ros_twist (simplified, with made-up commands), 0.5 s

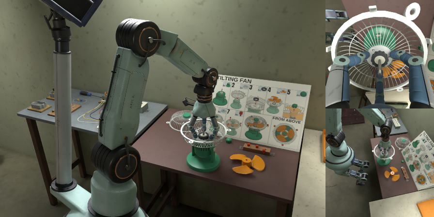R 383 -50 146, 0 1 -100, 88 -48 0, 55, tips 0 -35 146, 31 17 147, -31 18 147. Base. Camera -505 -633 797, 66 60 -45, 65 -76 -5

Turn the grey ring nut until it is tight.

twist: {linear: {x: 0.000, y: 0.000, z: 0.000}, angular: {x: 0.00, y: -0.02, z: 2.04}}
gripper: {position: 0.055}
thumb: {thumb_x: 0.000, thumb_y: 0.000, thumb_z: 0.000}
index: {index_x: 0.000, index_y: 0.000, index_z: 0.000}
middle: {middle_x: 0.000, middle_y: 0.000, middle_z: 0.000}
cmd_vel: {linear: {x: 0.000, y: 0.000}, angular: {z: 0.000}}
